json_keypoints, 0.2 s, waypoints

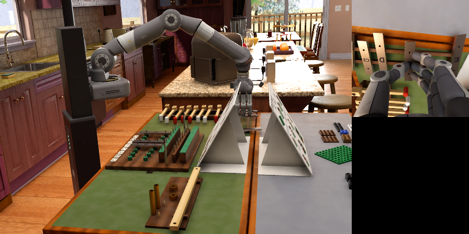R 682 -307 72, 0 0 -100, -56 -83 0, 3, tips 0 -14 176, 30 12 178, 0 12 178, -30 12 179. Base. Camera -430 -1982 627, 38 88 -27, 91 -41 -6
{"arm": {"points": [681.4, -307.3, 192.2, 687.9, -297.7, 72.2, 675.2, -316.7, 72.2], "thumb": [0.0, -14.2, 176.2], "index": [30.3, 11.9, 178.4], "middle": [0.0, 12.0, 178.2], "ring": [-30.3, 11.7, 178.6]}, "base": [0.0, 0.0, 0.000]}

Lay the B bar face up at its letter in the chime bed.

{"arm": {"points": [663.8, -297.7, 209.1, 669.0, -288.7, 89.1, 658.7, -306.5, 89.0], "thumb": [0.0, 0.6, 169.4], "index": [30.3, 4.0, 175.3], "middle": [0.0, 4.8, 175.4], "ring": [-30.3, 3.6, 175.6]}}
